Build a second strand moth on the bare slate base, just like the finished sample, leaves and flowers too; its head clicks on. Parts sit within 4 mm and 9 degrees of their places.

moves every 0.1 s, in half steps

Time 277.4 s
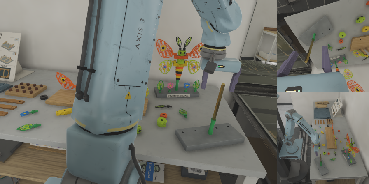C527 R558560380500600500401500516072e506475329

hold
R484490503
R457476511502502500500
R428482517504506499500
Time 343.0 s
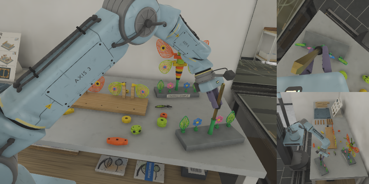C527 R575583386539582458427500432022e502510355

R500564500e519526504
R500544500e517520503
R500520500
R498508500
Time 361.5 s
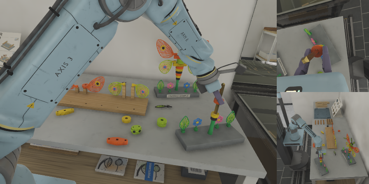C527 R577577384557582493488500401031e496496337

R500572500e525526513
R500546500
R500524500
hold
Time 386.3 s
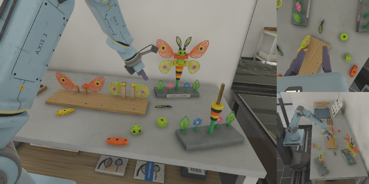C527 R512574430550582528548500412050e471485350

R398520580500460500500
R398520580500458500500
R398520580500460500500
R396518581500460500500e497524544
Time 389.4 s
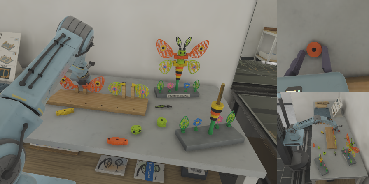C527 R435614493509582557599500484048e455529401

R495506505
hold
hold
R500500500500500500495
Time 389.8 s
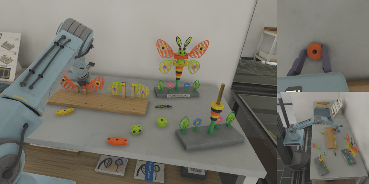C527 R435615494509582557599500484045e455530401

hold
R500498500500500500497
R500494500
R500486498
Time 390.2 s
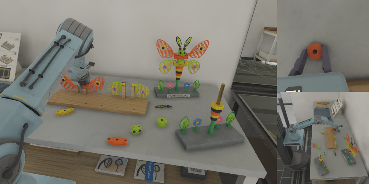C527 R435615494509582557599500484041e455530401

R500476498
R500470500
R500480500
hold
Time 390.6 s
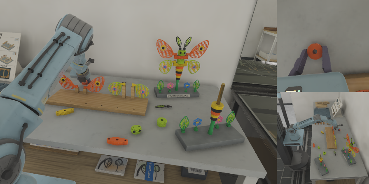C527 R435610494510582557599500484041e455527400

hold
hold
R502466500
R507430496
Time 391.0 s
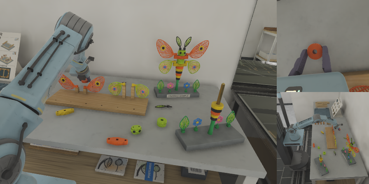C527 R435604494509582557599500484041e455525399

R527408480500504502500e527446462
R546406466500508502500e537436450
R571420448500514500500e534430440
R585444435500522500500e532434436
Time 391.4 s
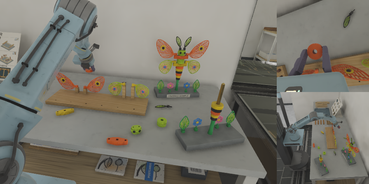C527 R447587485514582556597500476041e462512388

R598460429500526500500
R601468424498528500500
R601472424498530500500
R603474424500532500500
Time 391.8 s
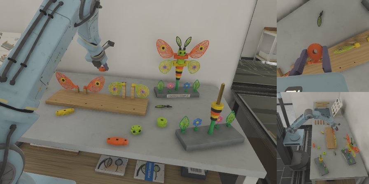C527 R466580470524582552591501458041e467499374

R601472424500534500500
R599472424498534500500
R599472424498536500500
R601474424500536500500e514474448
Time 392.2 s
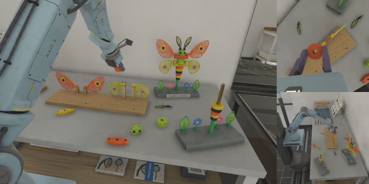C527 R491573451538582543574501433041e469490361

R599474424500536500500
R599472424498538500500
R599472424498538500500
R600472422500536500500
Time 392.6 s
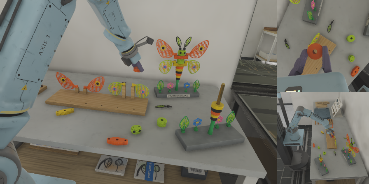C527 R513567434548582531553501415041e471486351

R600472420500536500500
R598472422500536500500
R599472424500536500500
R600472422498536498500
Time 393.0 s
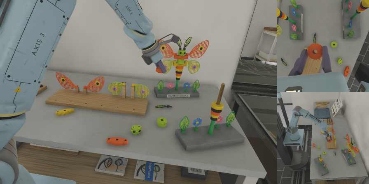C527 R534561417554582517528501404041e474484344

R600472420498534500500e525502474
R596472423500530500500e527506474
R598472420500530500500e528508478
R596474423500528500500
